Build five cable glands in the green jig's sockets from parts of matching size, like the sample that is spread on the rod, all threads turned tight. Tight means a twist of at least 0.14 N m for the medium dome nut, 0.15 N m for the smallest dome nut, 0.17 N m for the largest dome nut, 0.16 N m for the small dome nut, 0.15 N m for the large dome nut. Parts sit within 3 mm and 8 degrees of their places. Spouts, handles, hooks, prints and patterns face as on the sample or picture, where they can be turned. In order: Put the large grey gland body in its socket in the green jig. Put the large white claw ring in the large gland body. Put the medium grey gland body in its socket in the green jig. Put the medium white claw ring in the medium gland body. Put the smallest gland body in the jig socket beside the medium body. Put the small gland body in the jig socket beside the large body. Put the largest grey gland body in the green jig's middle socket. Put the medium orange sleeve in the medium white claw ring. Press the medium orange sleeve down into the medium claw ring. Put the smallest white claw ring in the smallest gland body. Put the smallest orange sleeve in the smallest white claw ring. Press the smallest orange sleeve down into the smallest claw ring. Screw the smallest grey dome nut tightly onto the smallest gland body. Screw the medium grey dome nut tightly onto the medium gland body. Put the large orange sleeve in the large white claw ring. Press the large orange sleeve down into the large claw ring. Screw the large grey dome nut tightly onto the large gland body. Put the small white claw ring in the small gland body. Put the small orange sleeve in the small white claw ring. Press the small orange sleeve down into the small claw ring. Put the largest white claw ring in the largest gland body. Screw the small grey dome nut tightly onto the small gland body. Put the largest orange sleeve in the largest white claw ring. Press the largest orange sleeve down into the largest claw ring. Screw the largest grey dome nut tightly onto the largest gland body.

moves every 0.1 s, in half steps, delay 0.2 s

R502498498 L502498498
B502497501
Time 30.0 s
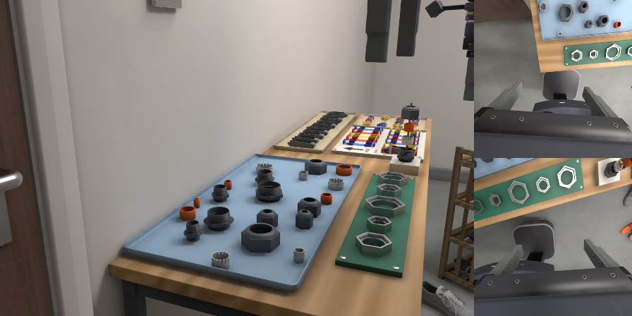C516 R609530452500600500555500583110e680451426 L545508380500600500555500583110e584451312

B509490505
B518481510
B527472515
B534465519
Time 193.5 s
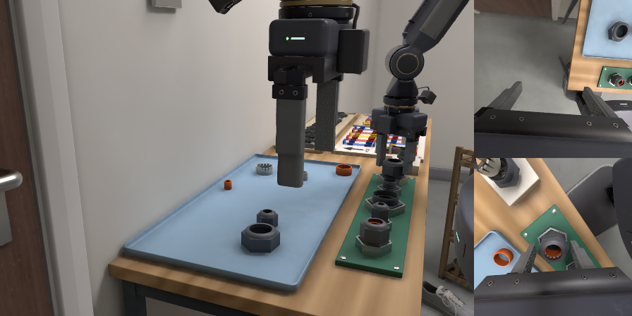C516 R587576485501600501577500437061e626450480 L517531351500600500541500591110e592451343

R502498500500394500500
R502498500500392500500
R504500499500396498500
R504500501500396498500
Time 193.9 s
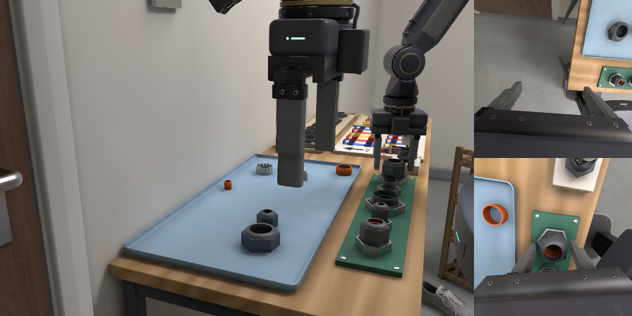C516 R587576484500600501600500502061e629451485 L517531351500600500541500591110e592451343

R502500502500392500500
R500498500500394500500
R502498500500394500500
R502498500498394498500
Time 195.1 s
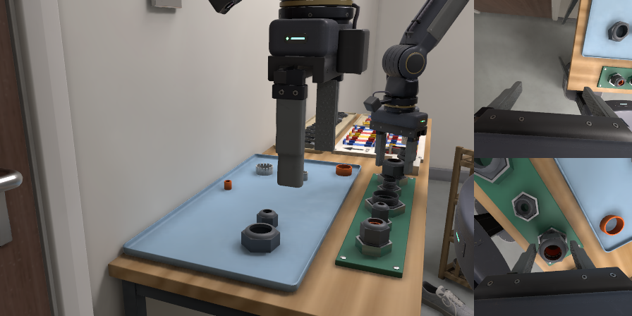C516 R587575485501600501425500566061e632454496 L517531351500600500541500591110e592451343

R502500500498394500500
R502498500500392500500
R502498500500394500500
R502498500500402500478
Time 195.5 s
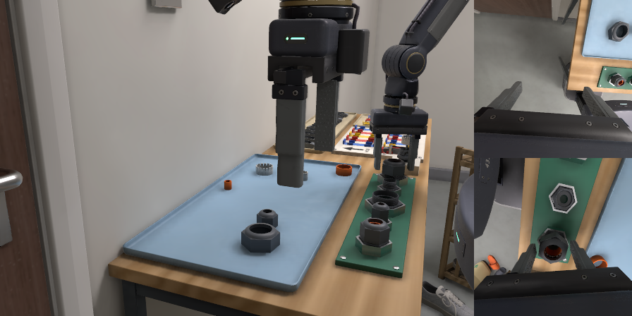C516 R587575485501600501402501481061e632455499 L517531351500600500541500591110e592451343

R502500500500436500500
R502500500500476500500
hold
R502498500500500500500
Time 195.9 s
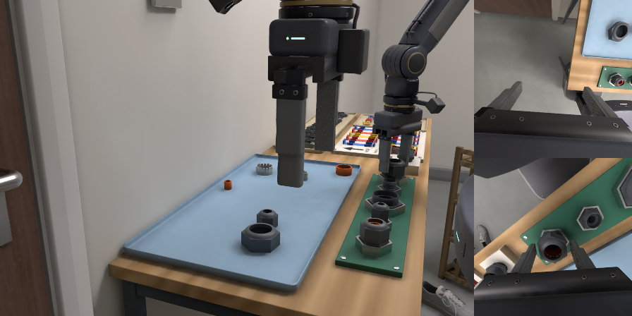C516 R587576485501600501422501438050e633456501 L517531351500600500541500591110e592451343

hold
hold
R502498500500500500490
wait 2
R502500500500546502500
R502500500500590502500
R502500500500604500500
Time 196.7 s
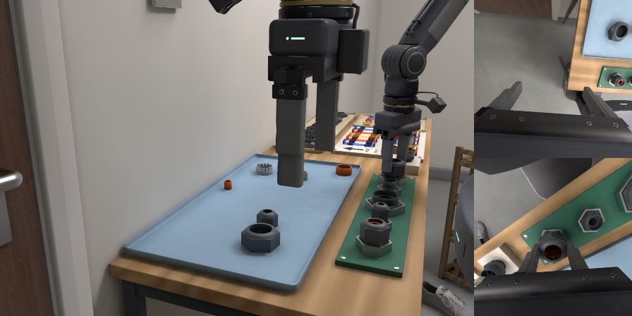C516 R587575485501600501420501440046e633456500 L517531351500600500541500591110e592451343

R502500500500606500500
R502500500500608500500
R502500500500608502500
R502500500502606502500
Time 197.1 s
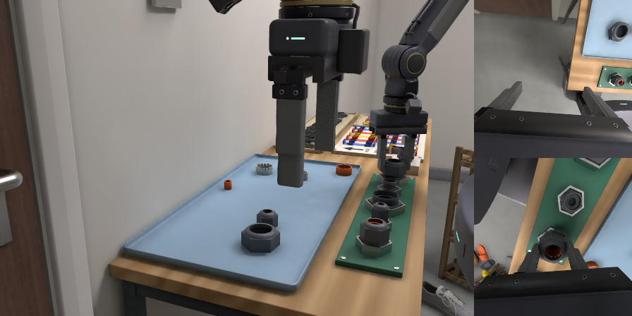C516 R587576485501600500403501525046e632454497 L517531351500600500541500591110e592451343

R502500500502608500500
R502500502500608500500
R502500502500606502500
R502500502500608502500
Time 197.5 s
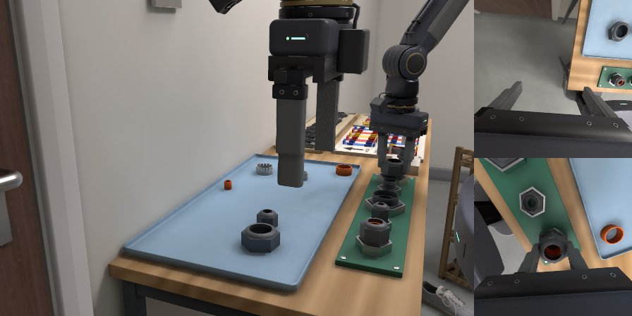C516 R587576484501600501450500587046e631453495 L517531351500600500541500591110e592451343

R502500502500606500500
R502500502502606500500
R502500500502608500500
R502500502500610500500
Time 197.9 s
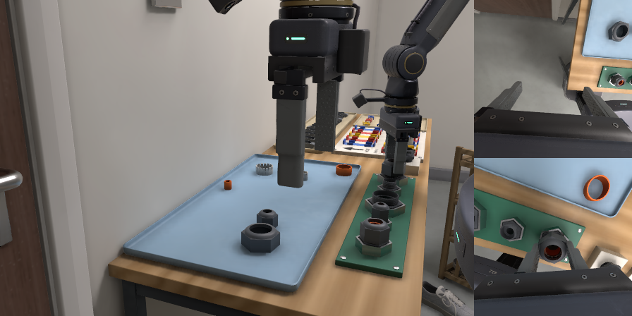C516 R587576484501600500527499596046e630452491 L517531351500600500541500591110e592451343

R502500502500608502500
R502500502502606500500
R502500500502606500500
R502500502500606500500
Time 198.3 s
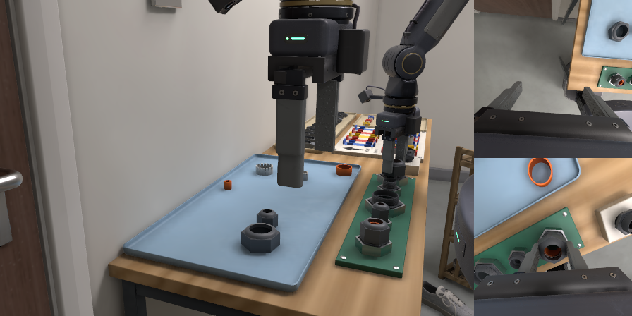C516 R587576485501600500589499545046e629451488 L517531351500600500541500591110e592451343

R502500502500608502500
R502500500502608502500
R502500500502606500500
R502500502500606500500
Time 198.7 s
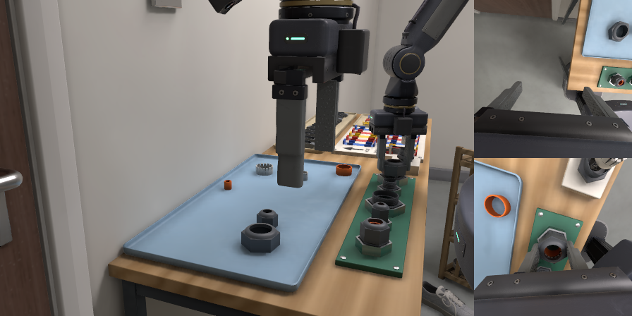C516 R587576485500600500597500477046e627450483 L517531351500600500541500591110e592451343

R502500502500608500500
R502500500502606502500
R502502500502598502515
R502500502500562500500
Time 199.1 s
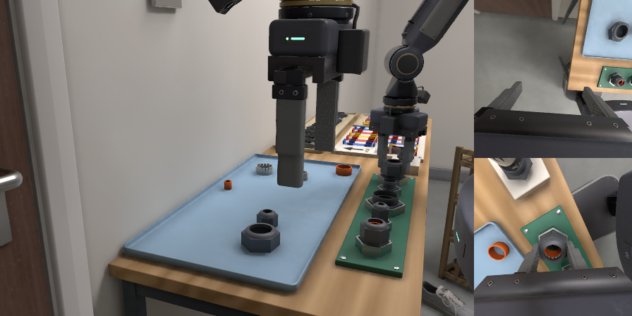C516 R587576485501600500551500414046e625449477 L517531351500600500541500591110e592451343

R502500502500522500500
hold
R502500500500500500500
hold
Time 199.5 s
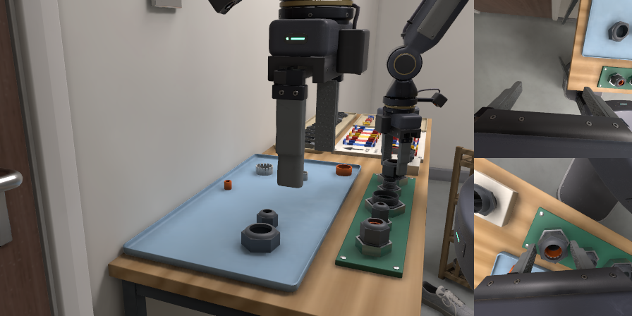C516 R587576485501600501515501401061e624449474 L517531351500600500541500591110e592451343

hold
R502500500500454500500
R502498500500410500500
R504498499500396500500
R504498499500392500500
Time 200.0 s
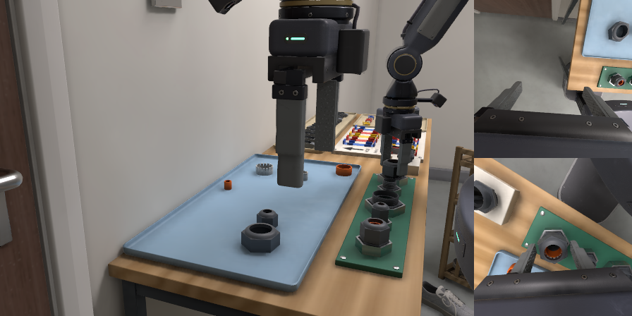C516 R587576485501600501546500411061e625449477 L517531351500600500541500591110e592451343

R502500500500392498500
R502500500500394498500
R502498500498394500500
R502498500498392500500
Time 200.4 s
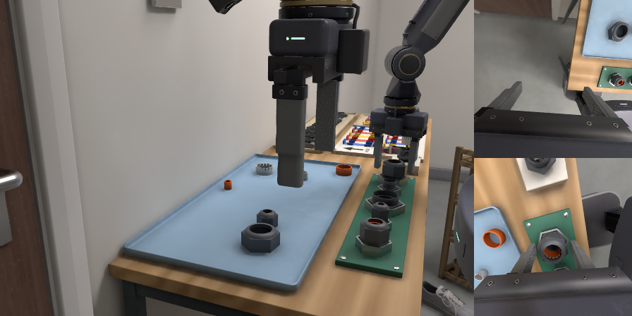C516 R587576485501600501596499471061e627450483 L517531351500600500541500591110e592451343

R502498502500394500500
R502500500500392498500
R502500500500394498500
R502498500500396500500
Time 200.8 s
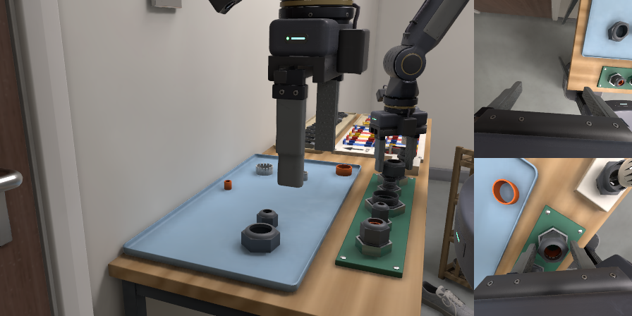C516 R587576485501600501586499550061e629451488 L517531351500600500541500591110e592451343

R502498500500394500500
R502500500500392500500
R502500500500392500500
R502498500500392498500
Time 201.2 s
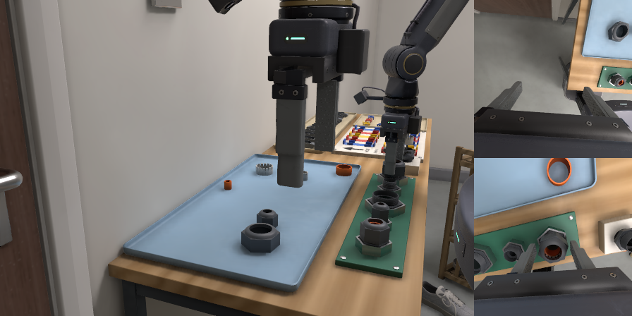C516 R587576485501600501535499594061e630452491 L518531351500600500541500591110e592451343

R502498500500392498500
R502500500500394500500
R502500500498394500500
R502498502500394498500
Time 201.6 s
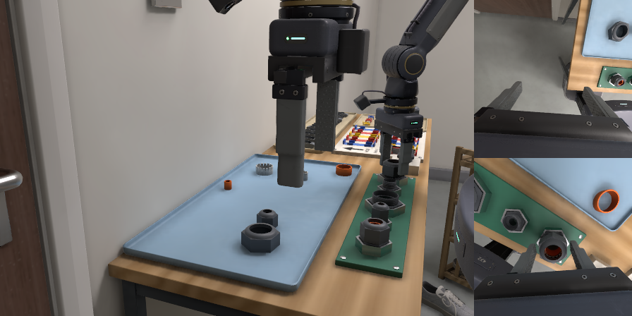C516 R587576485501600501456499590061e631453495 L517531351500600500541500591110e592451343

R502498502500394500500
R502498500500392500500
R502500500500394500500
R502500500500394500500
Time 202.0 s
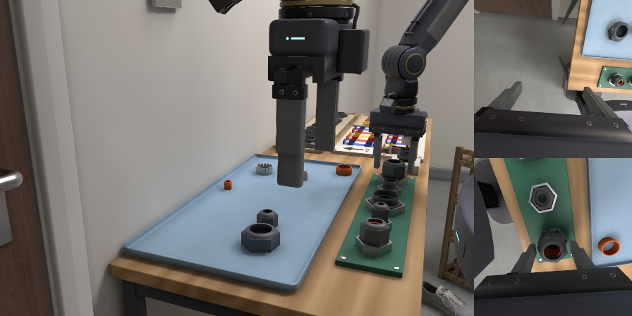C516 R587576485501600501402500521061e632455498 L517531351500600500541500591110e592451343

R504498499500394498500
R502498500500400498478
R502500500498434500500
R502500500500474500500
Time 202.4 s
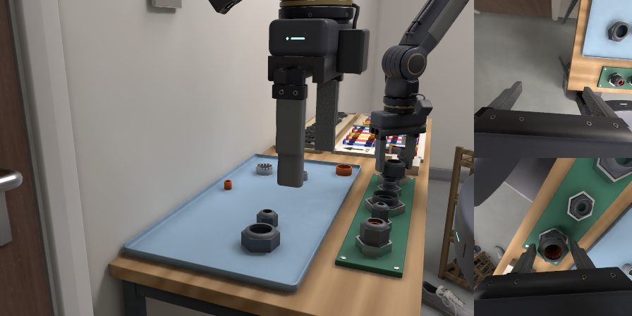C516 R587576485501600501415502447061e632456501 L517531351500600500541500591110e592451343

hold
R502498500500500502500
hold
hold
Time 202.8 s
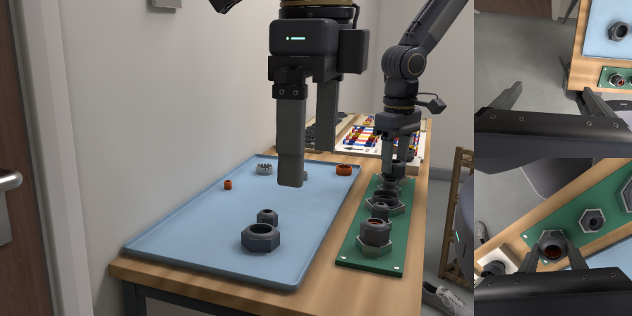C516 R587576485501600501422501437047e633456501 L517531351500600500541500591110e592451343

R502500500500500500490
hold
hold
R502498500500546500500
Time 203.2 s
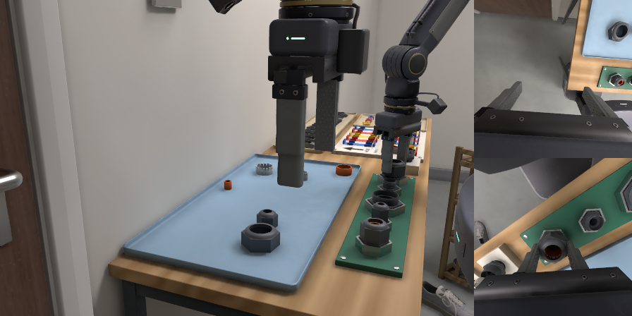C516 R587576485501600501422501437047e633456501 L517531351500600500541500591110e592451343

R502498500500590500500
R502500500500608500500
R502500500500606500500
R502498500500608502500
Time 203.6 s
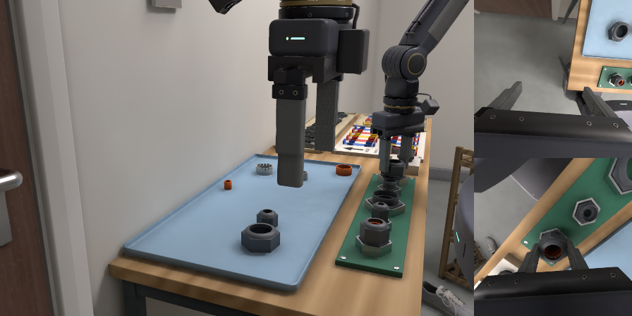C516 R587576485501600501401501484047e632455499 L517531351500600500541500591110e592451343

R502498500502608502500
R502500500500606500500
R502500500500608500500
R502500500500608500500
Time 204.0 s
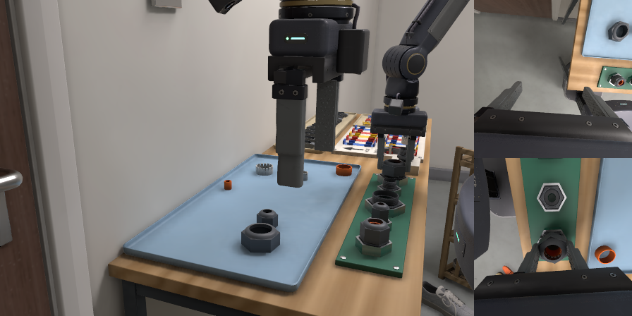C516 R587576485501600501414500552046e631454496 L517531351500600500541500591110e592451343

R502500500500610502500
R502500502500606502500
R502500502502608500500
R502500502502606500500
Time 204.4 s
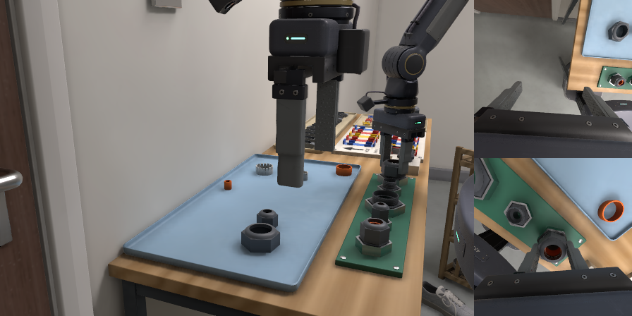C516 R587576485500600500479500598046e631453493 L517531351500600500541500591110e592451343

R502500502500608500500
R502500502500606500500
R502500502502606500500
R502500500502606500500
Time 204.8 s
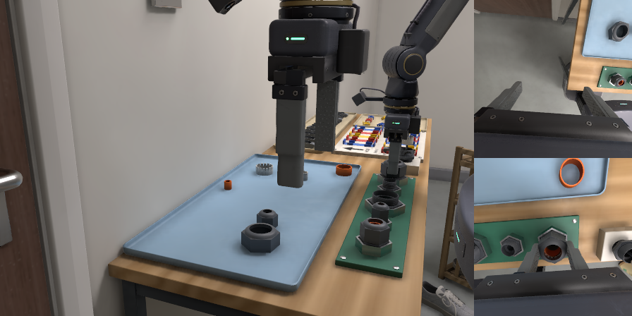C516 R587576485501600500556500583046e629452490 L517531351500600500541500591110e592451343

R502500500500606502500
R502500500500608502500
R502500500500606500500
R502500500500606500500
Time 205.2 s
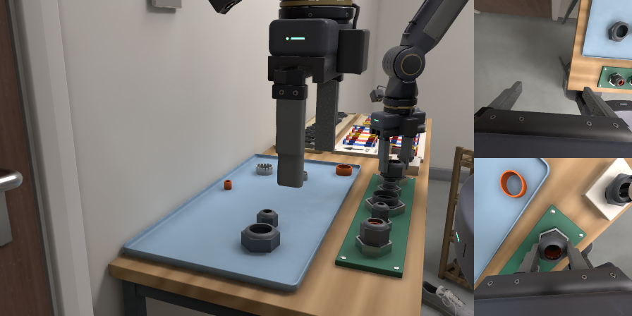C516 R587576485500600501600500507046e628451485 L517531351500600500541500591110e592451343

R502500500500608500500
R502500500500606502500
R502500500502606502500
R502500500500608500500
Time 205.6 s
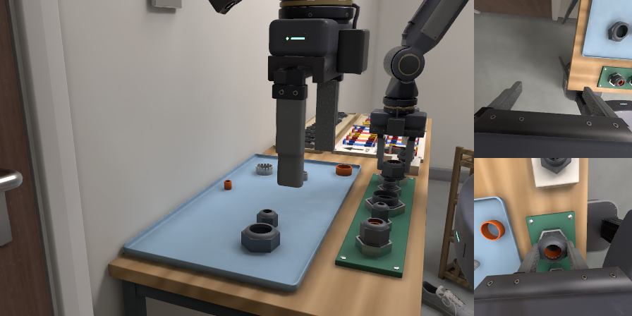C516 R587576485501600500575500434046e626450480 L517531351500600500541500591110e592451343

R502500502500600500514
R502500502500564500500
R502500502500524502500
hold
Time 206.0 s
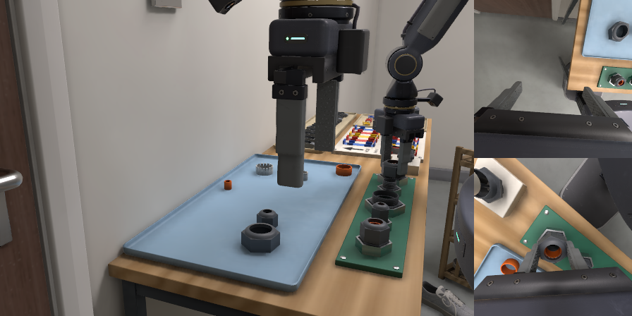C516 R587576485501600500520500402046e623449474 L517531351500600500541500591110e592451343

R502500500
hold
hold
hold
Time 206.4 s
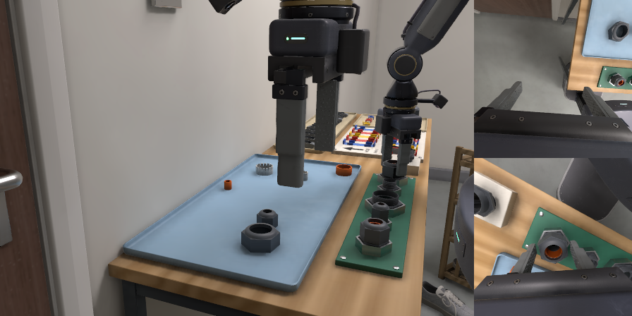C516 R587576485500600500515500401060e623449474 L517531351500600500541500591110e592451343

R502500500500456498500
R502498500500410498500
R502498502500392500500
R502498502500394500500
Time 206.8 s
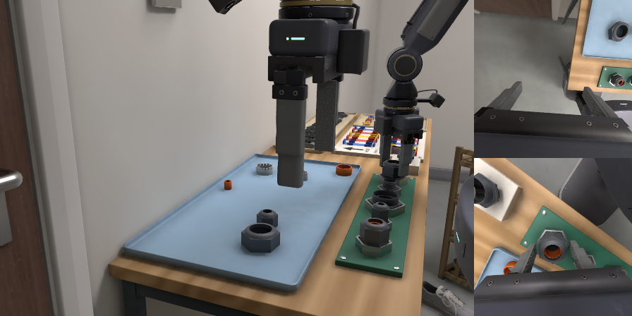C516 R587576485501600501556500417060e624450476 L517531351500600500541500591110e592451343

R502500500500396500500
R502500500500394500500
R504498499500394500500
R504498499500392498500
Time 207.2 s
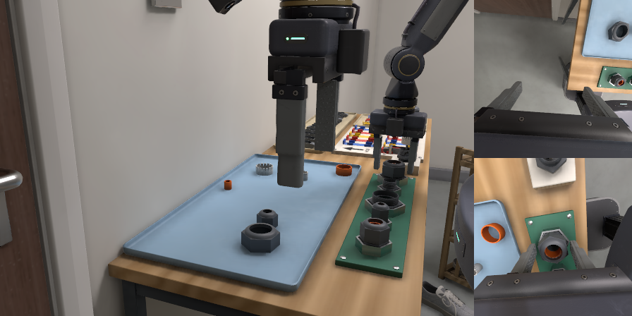C516 R587576485501600501596500471060e626450483 L517531351500600500541500591110e592451343

R502498500500392498500
R500500500498396500500
R502500500498394500500
R502498500500396498500
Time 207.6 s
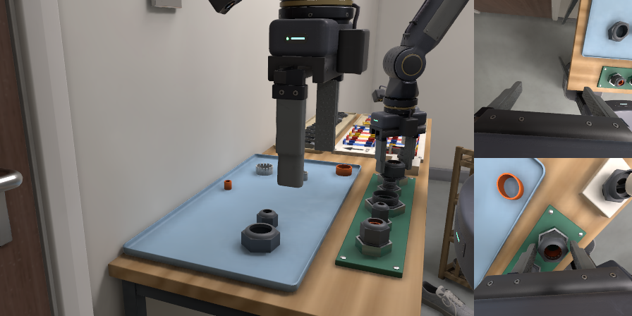C516 R587576485500600501587499550060e628451488 L517531351500600500541500591110e592451343

R502498500500392498500
R502500500500392500500
R502500502500394500500
R502498500500392500500
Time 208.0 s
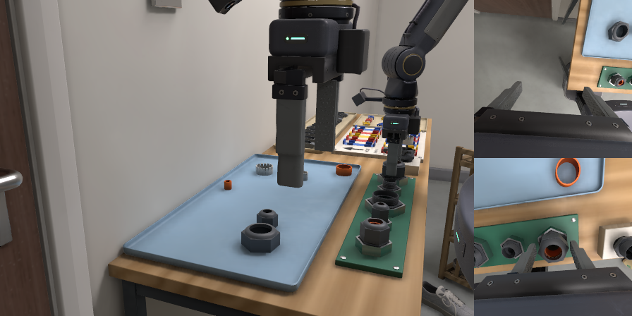C516 R587576485501600501525499597060e629452492 L517531351500600500541500591110e592451343

R502498500500396500500
R502498500500392500500
R502500500500394498500
R502500500500394498500
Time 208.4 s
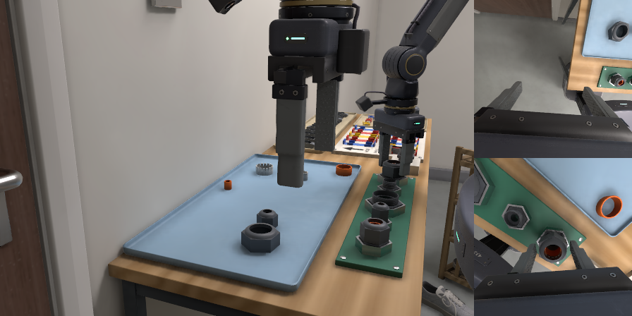C516 R587576485500600501447499585060e631453495 L517531351500600500541500591110e592451343

R502498500500394500500
R502498500498394500500
R502500500498392500500
R502500500500392500500
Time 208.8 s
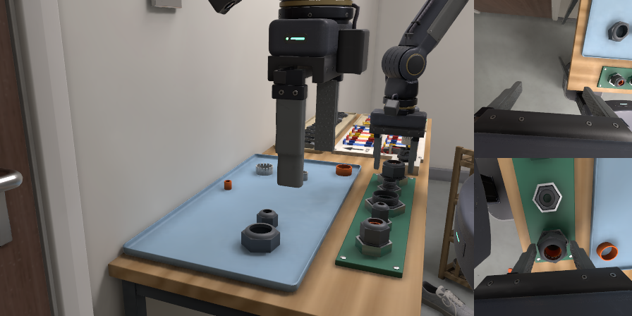C516 R587576485501600500401501512060e632455498 L518531351500600500541500591110e592451343

R504498499500392500500
R502498500500400500479
R502498502500438500500
R502500500500474500500
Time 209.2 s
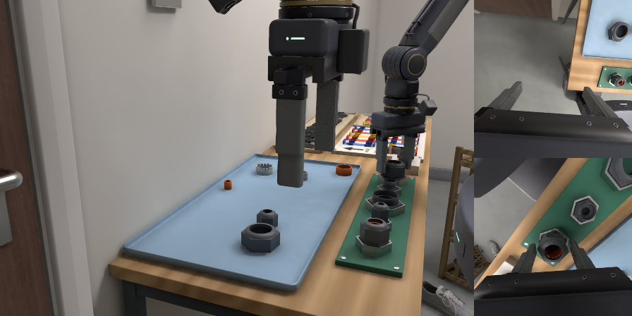C516 R587576485501600501419501442060e632456501 L517531351500600500541500591110e592451343

R502500500500494500500
hold
hold
hold
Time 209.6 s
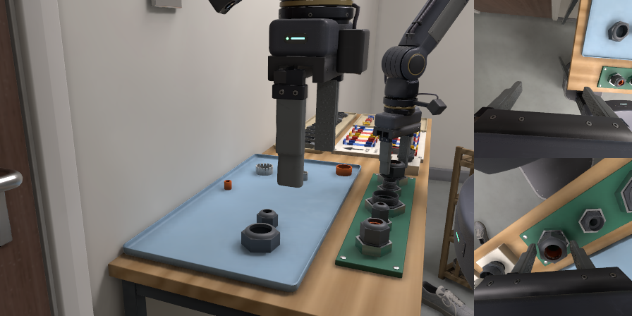C516 R587576485501600501422501437060e632456501 L517531351500600500541500591110e592451343

hold
hold
hold
R502498500500544500500
R502498500500586500500
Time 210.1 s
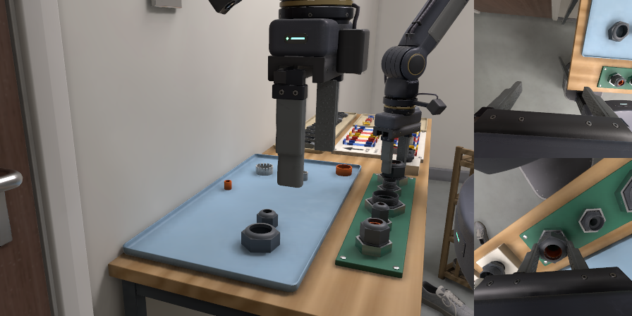C516 R587576485501600501422501437046e632456501 L517531351500600500541500591110e592451343

R502500500500602502490
R502500500502606502500
R502500500502602500500
R502500500500606500500
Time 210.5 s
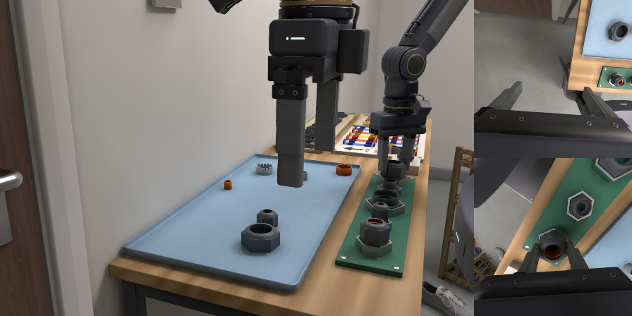C516 R587576485500600500400500493046e632455499 L517531351500600500541500591110e592451343

R502500500500604502500
R502500500500606502500
R502500502500604500500
R502500502500604500500
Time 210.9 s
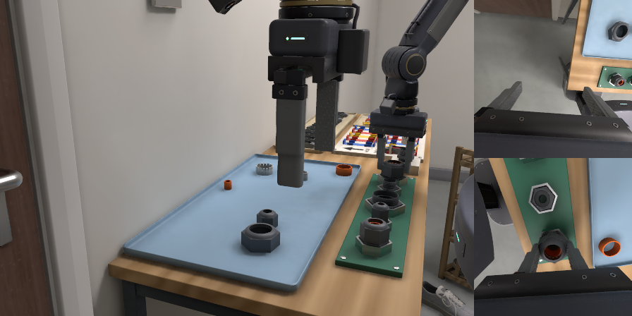C516 R587576485500600501424500566046e631454496 L517531351500600500541500591110e592451343

R502500502502604500500
R502500500502602500500
R502500502500604500500
R502500502500602502500
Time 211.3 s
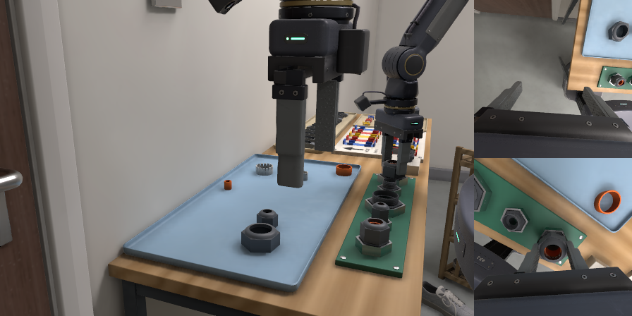C516 R587576484501600501493499600046e630453493 L517531351500600500541500591110e592451343

R502500502502604502500
R502500500502604500500
R502500502500604500500
R502500502500604500500
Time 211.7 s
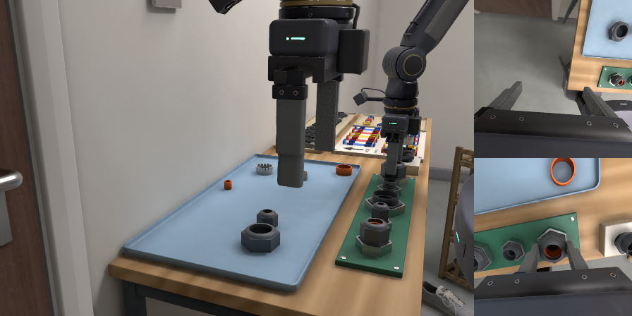C516 R587576485501600501565499576046e629452489 L517531351500600500541500591110e592451343

R502500502500604500500
R502500500502606500500
R502500500502602502500
R502502500502602502500
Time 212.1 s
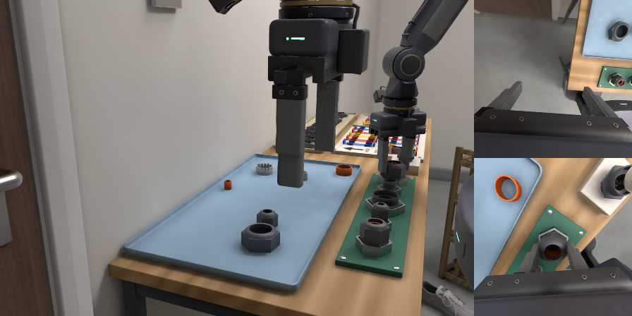C516 R587576485501600500600499508046e627451485 L517531351500600500541500591110e592451343

R502502502500602500500
R502500502500600500500
R502500502500590500500
R502500500502572500500
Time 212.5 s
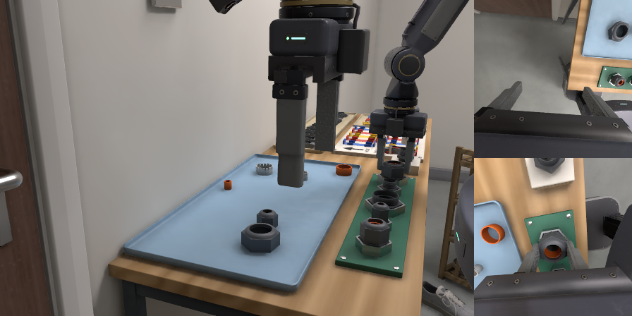C516 R587576485501600500577500436046e625450479 L517531351500600500541500591110e592451343

R502500500502550500500
R502500500500534502500
R502500502500518502500
hold
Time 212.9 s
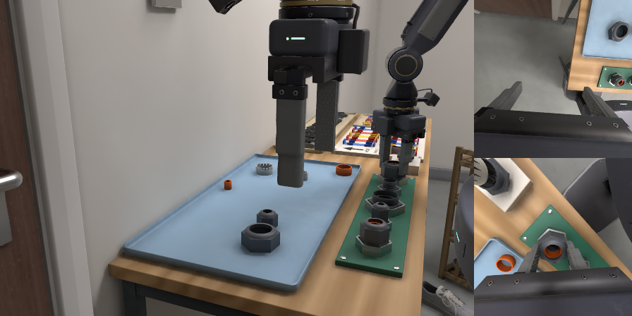C516 R587577485501600501539500408046e624449475 L517531351500600500541500591110e592451343

R502500502500502500500
hold
R502500500500502500515
hold
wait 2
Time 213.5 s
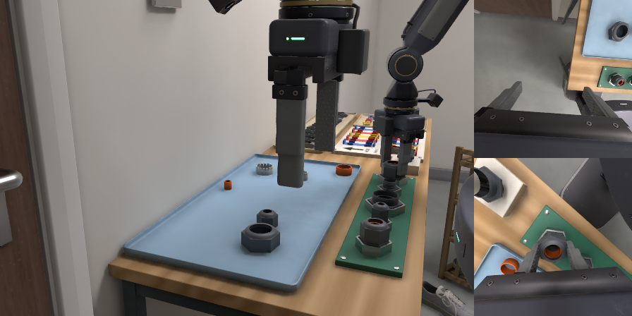C516 R587577485501600501535500406046e624449475 L517531351500600500541500591110e592451343

hold
hold
R502500502500492500500
R502500502500454500500
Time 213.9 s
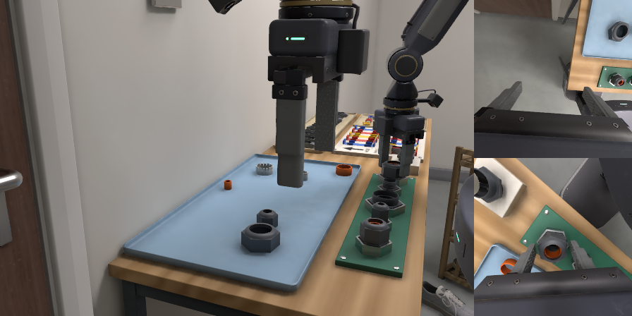C516 R587577484501600501534500406061e624449475 L517531351500600500541500591110e592451343

R502498500500414500500
R502498500500394500500
R502500500500388498500
R502500500500392498500
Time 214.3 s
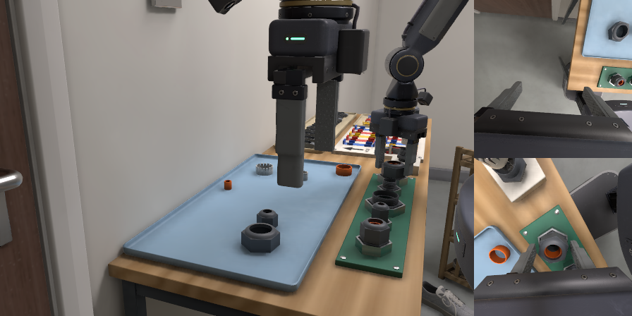C516 R587577485500600501578500437061e625450480 L517531351500600500541500591110e592451343

R502498500498390500500
R504498499498390500500
R502500500500392500500
R502500500500392500500
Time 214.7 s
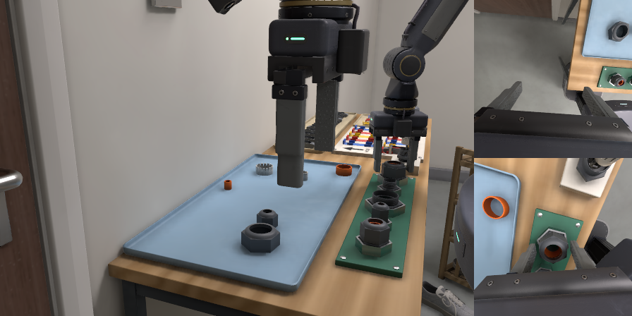C516 R587577485501600500599499515061e627451486 L517531351500600500541500591110e592451343

R502494500500396498500
R502474500500438498500
R496454503500478500500
R463448508500490502500
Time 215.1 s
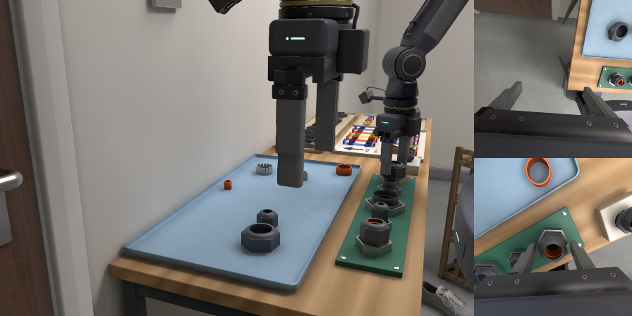C516 R587573485501600501566499575061e631451489 L517531351500600500541500591110e592451343

R428458516500488500500
R402474522500484500500
R394490523500482500474
R392498523498482500500
